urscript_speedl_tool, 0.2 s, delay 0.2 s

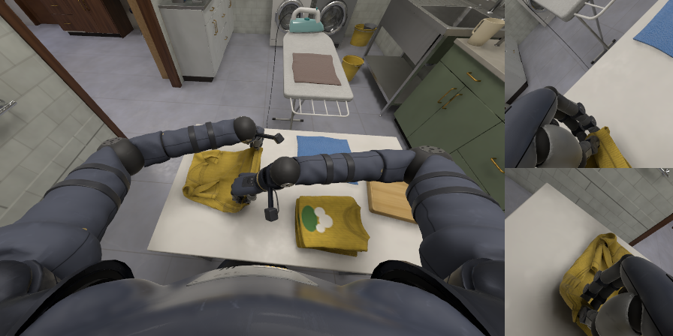R -27 539 216, 0 100 0, -98 0 18, 0, tips 17 44 122, 21 59 126, 4 57 125, -13 52 122, -28 54 110. L 20 540 446, 0 100 -1, -28 -1 -96, 0, tips 17 -46 121, 23 -58 126, 4 -55 124, -13 -52 122, -28 -54 110. Base. Head 0 57. Camera 632, 0 84 54, 100 0 0

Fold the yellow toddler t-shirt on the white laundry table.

speedl(in_tool([-0.005, 0.077, -0.109, 0.00, 0.00, 0.00]), a=5) # right
rq_move(255) # right
set_thumb([0.000, 0.000, 0.000]) # right
set_index([0.000, 0.000, 0.000]) # right
set_middle([0.000, 0.000, 0.000]) # right
set_ring([0.000, 0.000, 0.000]) # right
set_little([0.000, 0.000, 0.000]) # right
speedl(in_tool([-0.087, 0.003, -0.105, -0.07, 0.03, 0.08]), a=5) # left
rq_move(255) # left
set_thumb([0.000, 0.000, 0.000]) # left
set_index([0.000, 0.000, 0.000]) # left
set_middle([0.000, 0.000, 0.000]) # left
set_ring([0.000, 0.000, 0.000]) # left
set_little([0.000, 0.000, 0.000]) # left
set_base([0.000, 0.000, 0.00])
set_head([0.00, 0.00])
